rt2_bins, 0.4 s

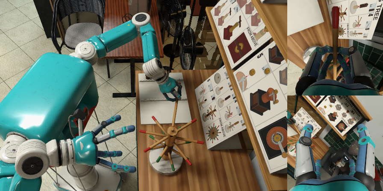R 421 -203 1489, 78 58 -24, 58 -81 -8, 126, tips 0 -73 123, 72 0 123, 0 72 123, -72 0 123. L 504 268 1131, 61 5 -79, 49 77 42, 13, tips 0 13 122, 13 0 122, 0 -13 122, -13 0 122. Base. Camera 543 -460 2054, -17 59 -79, 95 31 2

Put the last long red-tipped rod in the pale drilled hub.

0 128 128 128 128 128 128 0 128 128 128 128 128 128 128 128 128 128 128 128 128 120 128 128 128 128 255 128 128 128 128 129 127 128 128 128 128 129 128 128 128 128
